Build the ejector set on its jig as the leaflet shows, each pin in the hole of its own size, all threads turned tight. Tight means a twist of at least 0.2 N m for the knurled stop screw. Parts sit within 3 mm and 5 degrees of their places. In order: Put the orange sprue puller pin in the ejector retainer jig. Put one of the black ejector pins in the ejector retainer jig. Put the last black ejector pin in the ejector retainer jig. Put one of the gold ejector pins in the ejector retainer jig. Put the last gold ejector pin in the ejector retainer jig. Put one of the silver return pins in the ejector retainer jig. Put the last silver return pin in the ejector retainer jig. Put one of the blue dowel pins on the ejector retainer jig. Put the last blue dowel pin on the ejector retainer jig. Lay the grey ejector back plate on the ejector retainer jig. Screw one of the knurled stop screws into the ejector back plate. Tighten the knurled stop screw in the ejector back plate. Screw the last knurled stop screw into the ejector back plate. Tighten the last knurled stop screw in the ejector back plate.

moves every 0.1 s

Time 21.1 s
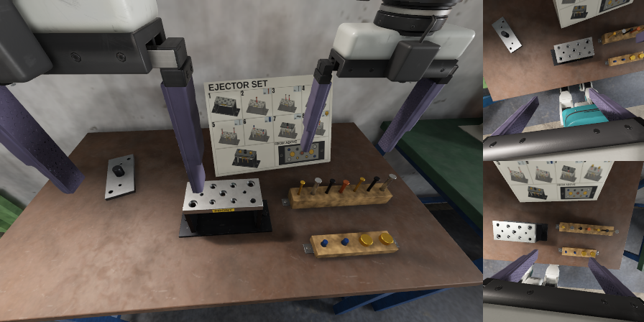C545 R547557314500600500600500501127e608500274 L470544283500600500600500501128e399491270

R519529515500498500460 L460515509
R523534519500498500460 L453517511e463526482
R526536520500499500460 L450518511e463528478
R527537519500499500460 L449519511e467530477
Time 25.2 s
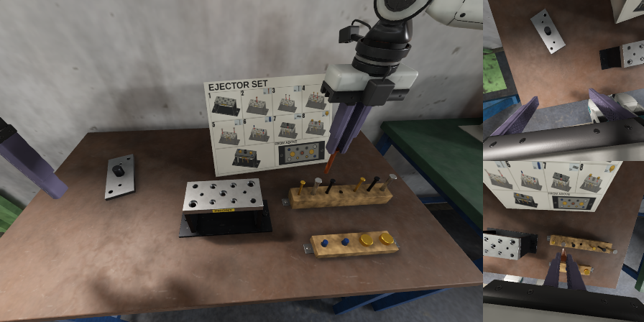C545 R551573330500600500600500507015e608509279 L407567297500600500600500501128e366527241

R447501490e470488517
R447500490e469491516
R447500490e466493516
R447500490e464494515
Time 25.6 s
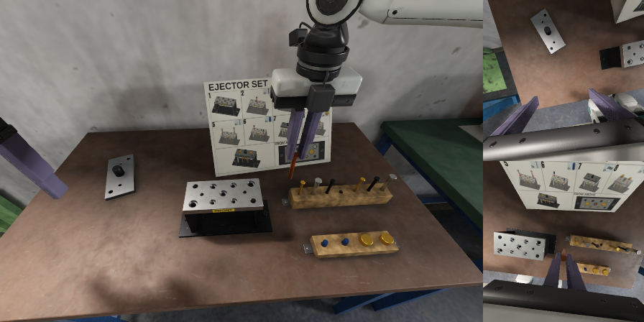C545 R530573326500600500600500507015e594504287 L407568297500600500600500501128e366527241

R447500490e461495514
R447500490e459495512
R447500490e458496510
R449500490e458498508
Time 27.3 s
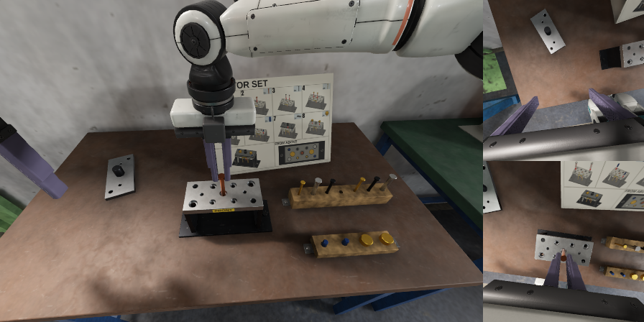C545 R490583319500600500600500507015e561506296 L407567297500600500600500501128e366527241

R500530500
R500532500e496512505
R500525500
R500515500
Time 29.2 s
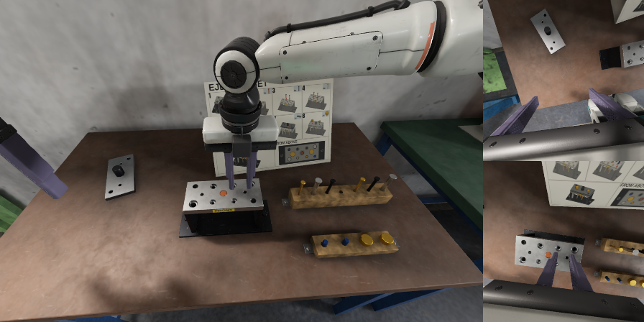C545 R503592321500600500600500507030e570510296 L407567297500600500600500501128e366527241

R553502510
R553503510
R552503511
R553502511e536503486
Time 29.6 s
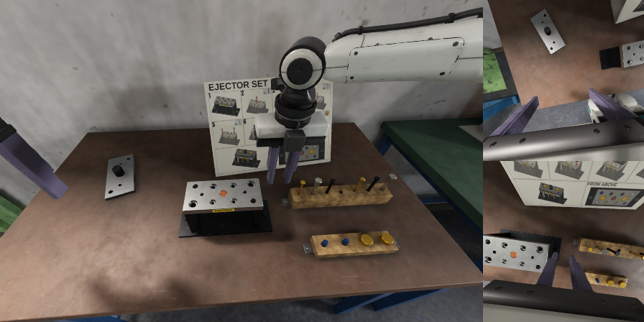C545 R526593326499600500600501507030e590511292 L407567297500600500600500501128e366527241

R553503511e535503484
R552502511e533505483
R553503511e530507483
R550504510e527508483
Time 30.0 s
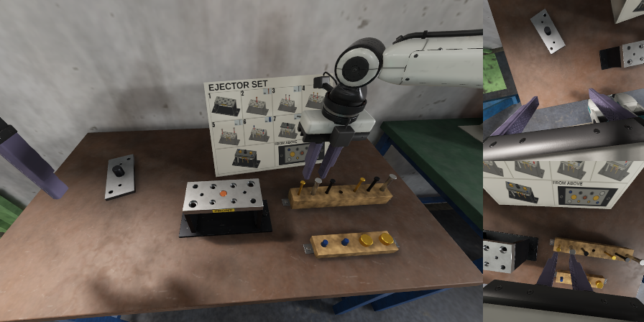C545 R550594331499600500600501507030e605514284 L407568297500600500600500501128e366527241

R545507509e521508486
R534512507
R522518504
R512519502
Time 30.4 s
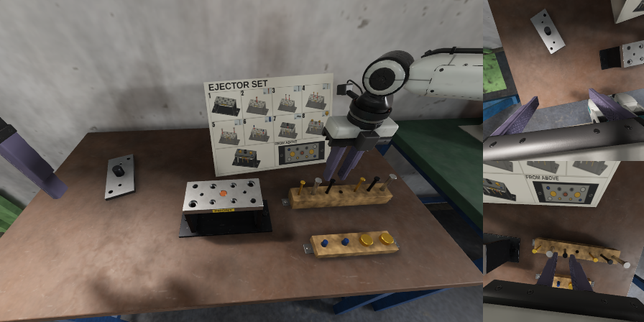C545 R563600333499600500600501507030e613518279 L407567297500600500600500501128e366527241

R504516501
R500510501
R499505500
hold
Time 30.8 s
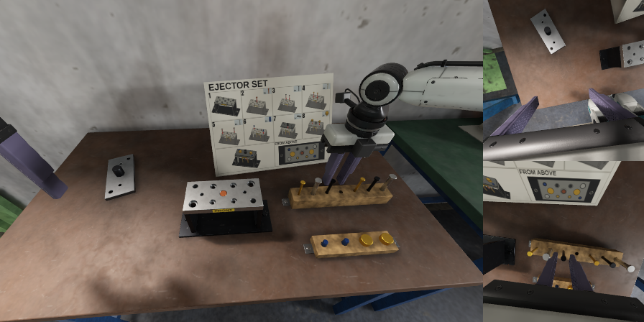C545 R563604334500600500600500507030e613520280 L407567297500600500600500501128e366527241

hold
hold
hold
R500500500500500500470
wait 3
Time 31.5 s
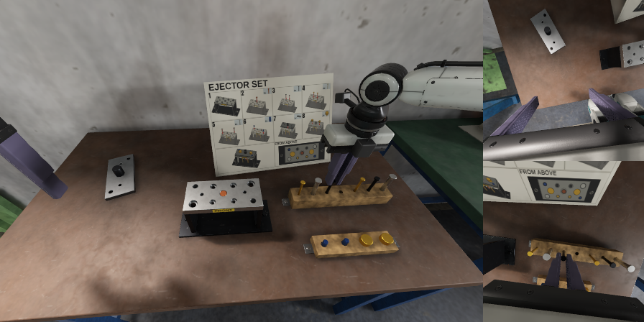C545 R563604334500600500600500507013e613520280 L407567297500600500600500501128e366527241

hold
hold
R500492500
R500480500
R500466500
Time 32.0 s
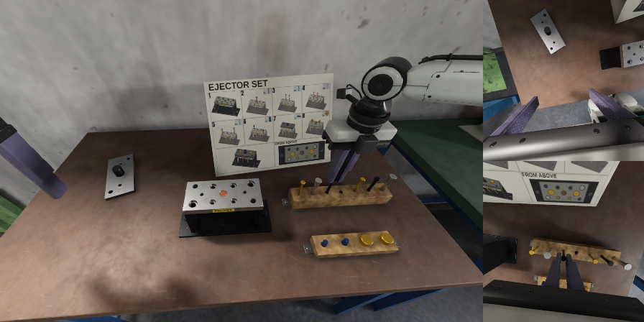C545 R563600334500600500600500507012e613519279 L407567297500600500600500501128e366527241

R500455500e497479495
R495450499
R487451498
R476459497
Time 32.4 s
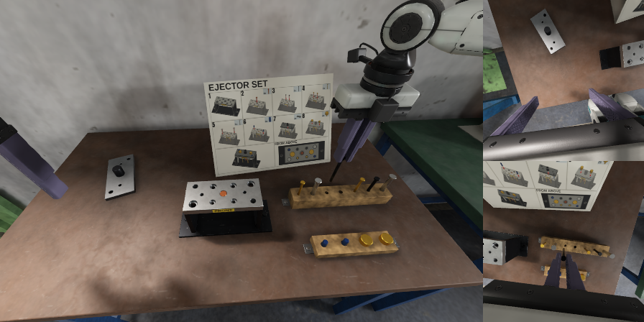C545 R561580333500600500600500507012e611510278 L407568297500600500600500501128e366527241

R463470496
R454482495e471484514
R450492494e469487515
R448498494e468492516
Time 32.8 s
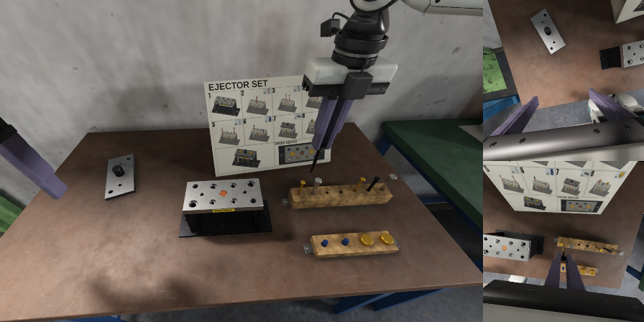C545 R542570331501600500600499507012e599503283 L407567297500600500600500501128e366527241

R448500494e466494516
R449501494e464495514
R448500494e462496513
R448500494e460497511
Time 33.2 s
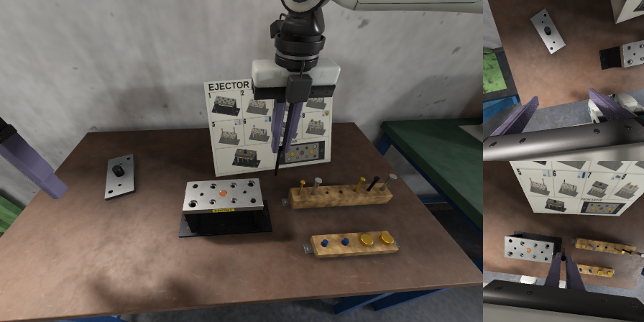C545 R519570328500600500600500507012e583501290 L407567297500600500600500501128e366527241

R448500494e458498509
R449500494e457499507
R449500494e456501505
R453502495e459503503
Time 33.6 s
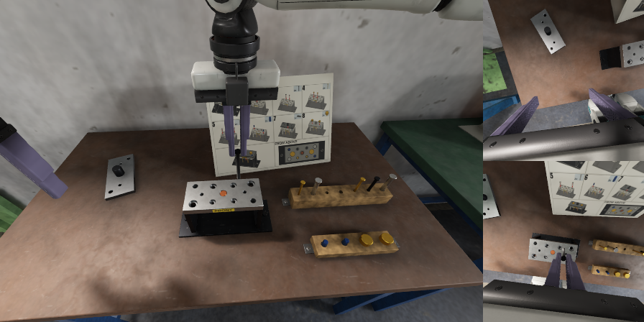C545 R496570326500600500600500507012e563500293 L407567297500600500600500501128e366527241

R462504496
R474506497
R486509498 L500500500
R494508500
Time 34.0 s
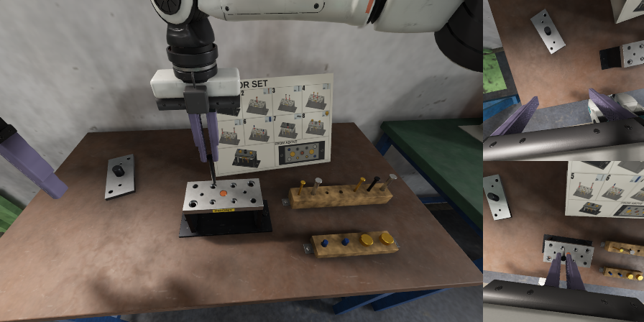C545 R484573324500600500600500507012e552503293 L407567297500600500600500501128e366527241

R499504500
hold
hold
hold
hold
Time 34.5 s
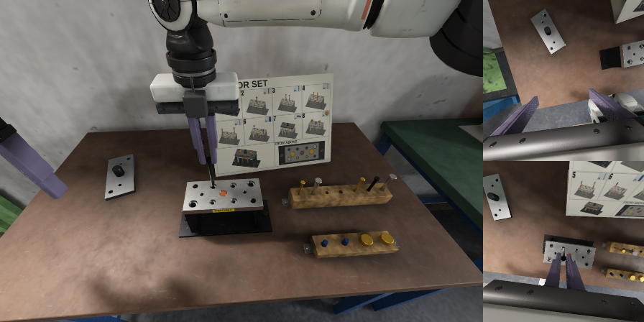C545 R483574324500600500600500507012e552503294 L407567297500600500600500501128e366527241

R501506499
R501513499
R501522500
R500530500e500510505
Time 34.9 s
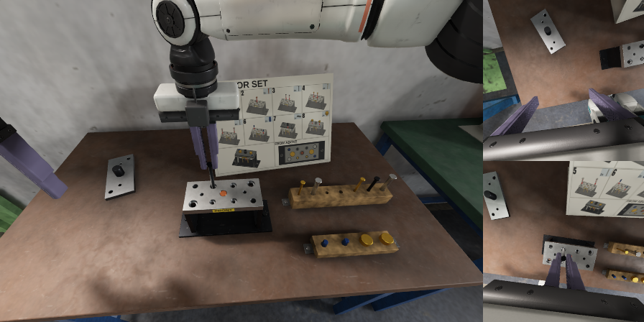C545 R483580324500600500600500507012e553506295 L407567297500600500600500501128e366527241

R501536500e498512505
R501536500
R501529500
R501518499
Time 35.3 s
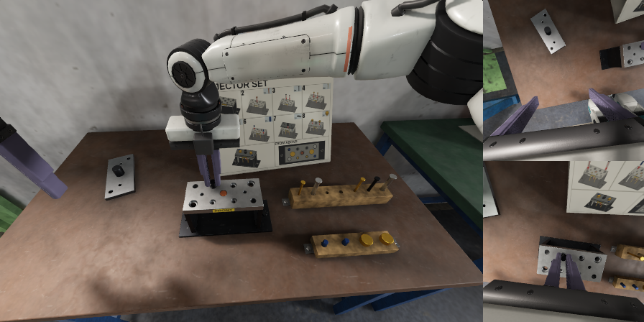C545 R483593324499600500600501507012e553512297 L407567297500600500600500501128e366527241

R501508499
hold
hold
hold
R501500499500500499518
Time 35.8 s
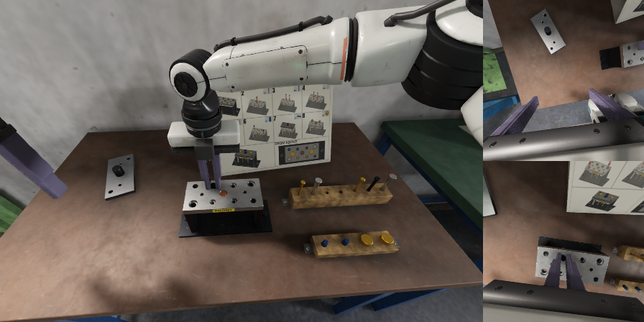C545 R483596324499600500600501507012e552513297 L407567297500600500600500501128e366527241

hold
hold
hold
R500499500
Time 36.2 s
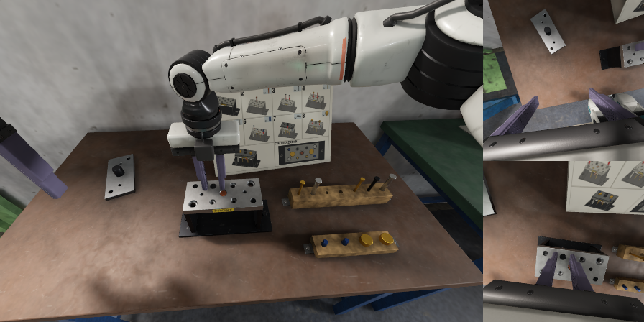C545 R484597324500600500600500507030e552513297 L407567297500600500600500501128e366527241

hold
R503494501
R510486501
R524485502
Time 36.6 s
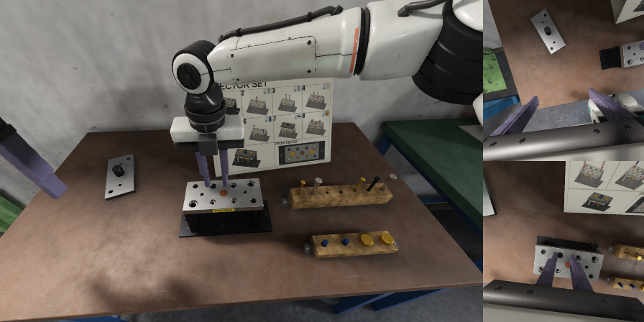C545 R487593324500600500600500507030e554511297 L407567297500600500600500501128e366527241

R540492504e537491498
R551498506e545493496
R554501506e547496494
R554502506e545499492
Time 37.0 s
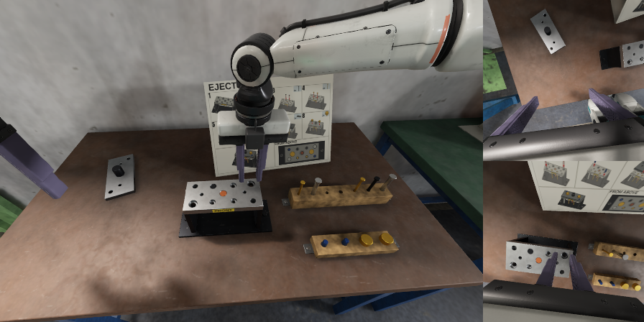C545 R506592326500600501600500507030e573508295 L407567297500600500600500501128e366527241

R554502506e543501490
R554502505e542502487
R554501506e540503485
R554502506e537504484
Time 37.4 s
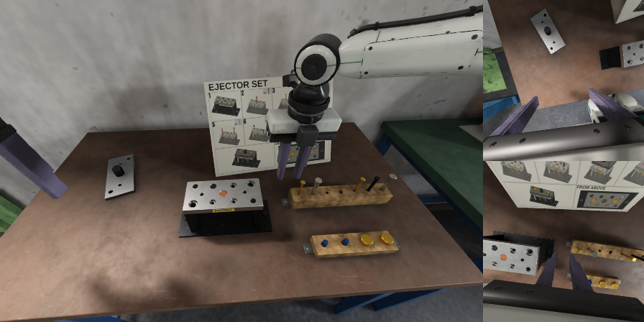C545 R533593329500600501600500507030e593509290 L407567297500600500600500501128e366527241

R554502506e536505482
R554502506e533506481
R553502505e531507480
R553502505e528508480
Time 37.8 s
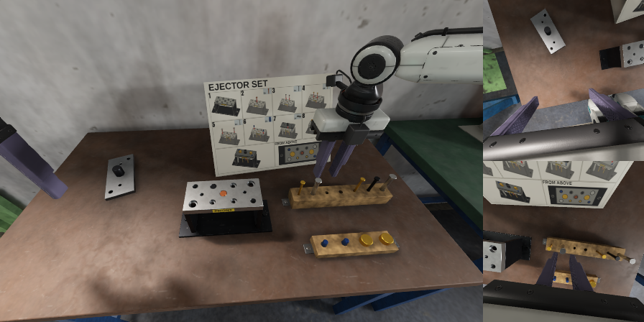C545 R554593331500600500600500507030e608512281 L407567297500600500600500501128e366527241

R554502506e525507480
R554501506
R554502506
R551504506
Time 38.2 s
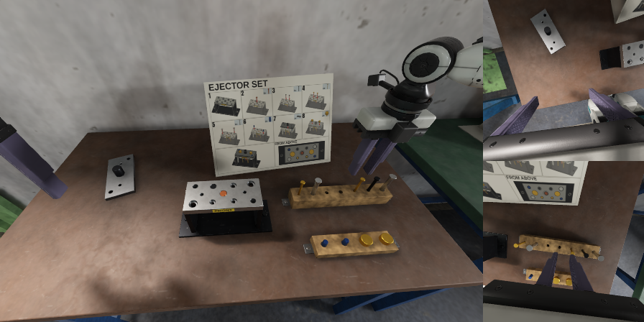C545 R578594334500600500600500507030e619516272 L407567297500600500600500501128e366527241

R546506505
R536511504e508506492
R523517502
R511519502
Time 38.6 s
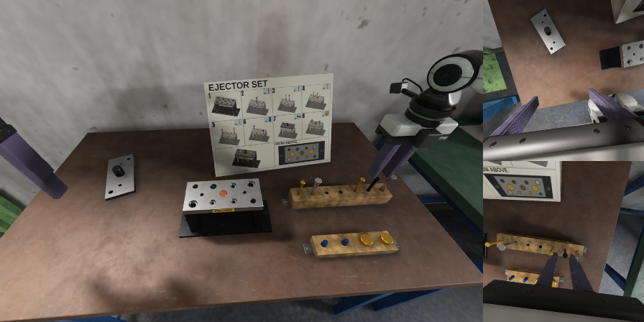C545 R594600336500600500600500507030e624520268 L407568297500600500600500501128e366527241

R504517501
R501511500
hold
R500500500500500500500
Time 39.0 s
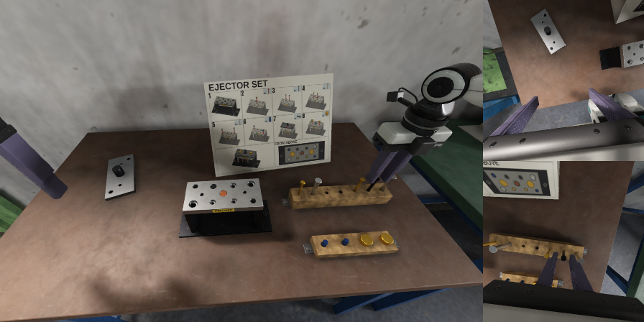C545 R595604336500600500600500507030e624522268 L407568297500600500600500501128e366527241

hold
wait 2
R499500500500500500470
hold
hold
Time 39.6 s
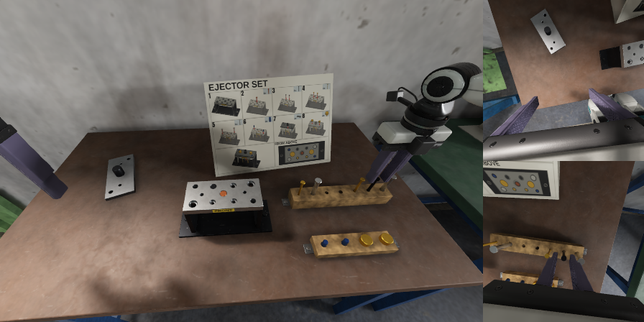C545 R595604336500600500600500507029e624522268 L407568297500600500600500501128e366527241

hold
hold
hold
R500492500
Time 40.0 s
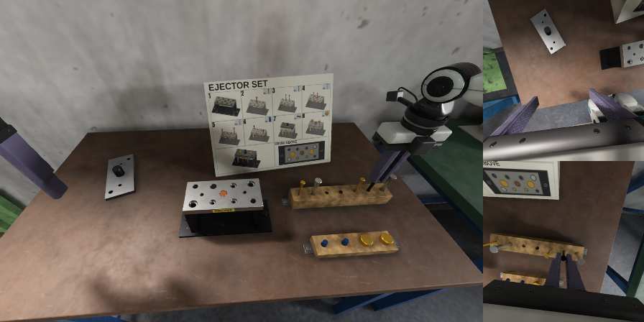C545 R595604336500600500600500507012e624522268 L407568297500600500600500501128e366527241

R500478500
R500463500
R500453500e497483497
R494449499e494479499
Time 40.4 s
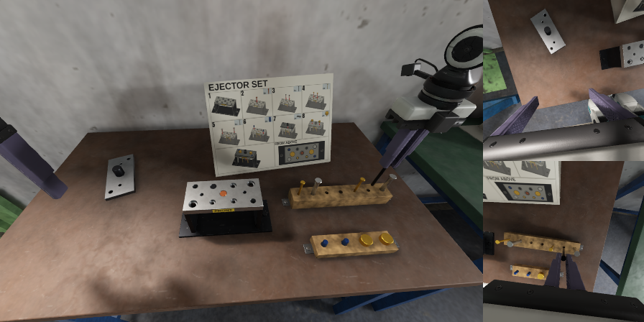C545 R595590336500600500600500507012e623517266 L407567297500600500600500501128e366527241

R483450498e491479502
R470459497
R458472495
R450485494
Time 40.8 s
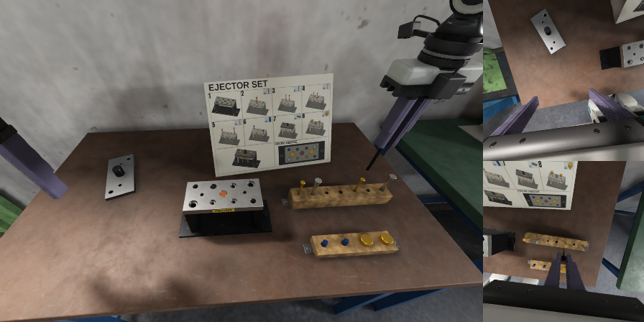C545 R579571334501600500600499507012e619509269 L407568297500600500600500501128e366527241

R447495494e480487515
R446500494e478487516
R445500494e476489517
R445500494e473491518
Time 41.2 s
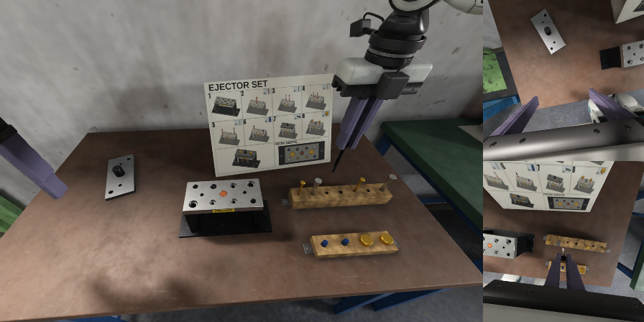C545 R555570331501600500600499507012e608503276 L407568297500600500600500501128e366527241

R446500494e471492518
R446500495e469492517
R445500494e465492517
R445500494e463494516
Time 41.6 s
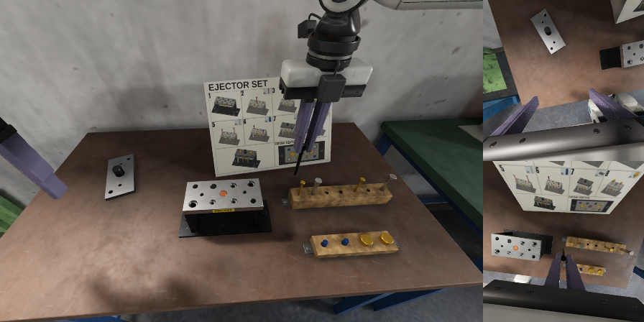C545 R534570329501600500600499507012e594500284 L407567297500600500600500501128e366527241

R446500494e461495514
R446500494e460496512
R446500494e458498511
R450501495e460500509
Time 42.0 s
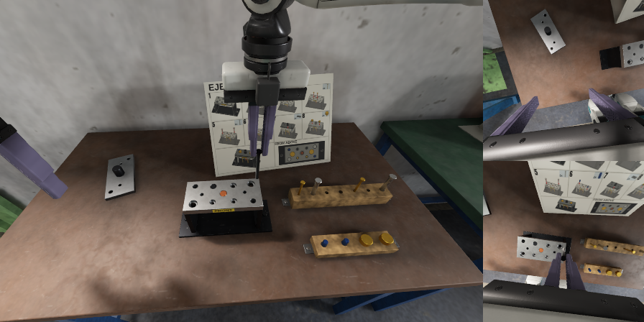C545 R507570326501600500600499507012e575498290 L407567297500600500600500501128e366527241

R457504495e465502506
R470507497e476503504
R484509498
R494507499
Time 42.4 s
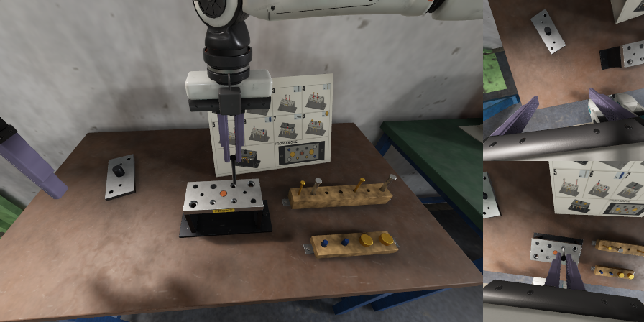C545 R496574324500600500600500507012e563499292 L407568297500600500600500501128e366527241

R499504500
hold
hold
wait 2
R500506500
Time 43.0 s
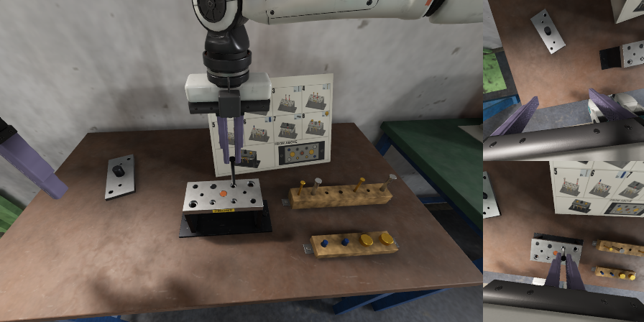C545 R496574325500600500600500507012e563500292 L407568297500600500600500501128e366527241

R500514500
R500523500
R500529500
R500535500e498513506
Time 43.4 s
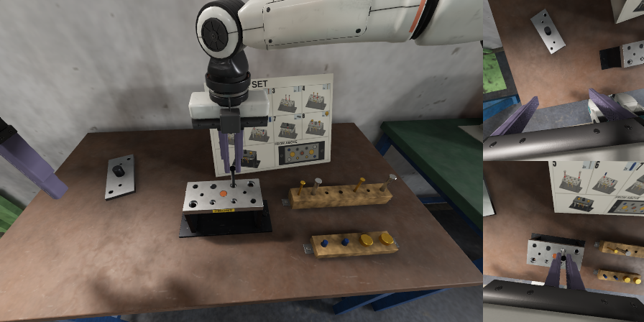C545 R496584325500600500600500507012e564504294 L407568297500600500600500501128e366527241

R500536500e497513506
R500528500e498512505
R500518500e499508503
R500508500e499503501
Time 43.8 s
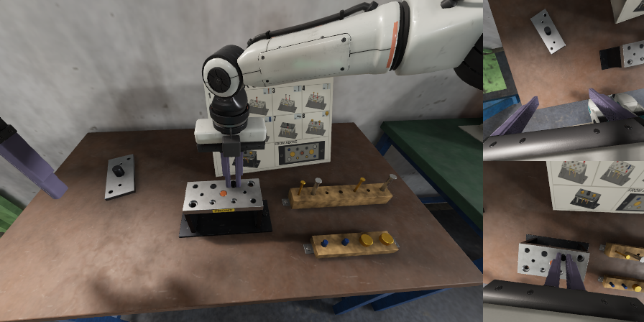C545 R496596325500600500600500507012e563509297 L407568297500600500600500501128e366527241

hold
hold
R500500500500500500518
hold
hold
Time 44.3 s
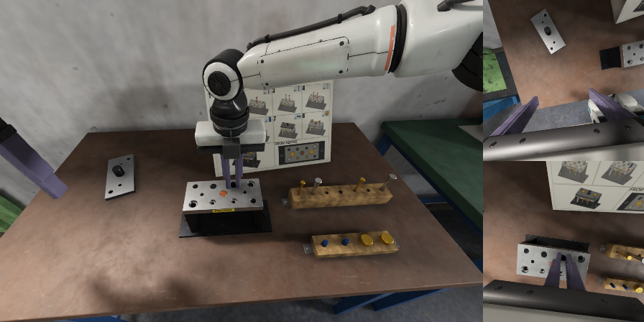C545 R496597325500600500600500507021e562509297 L407567297500600500600500501128e366527241

hold
hold
hold
R501498500
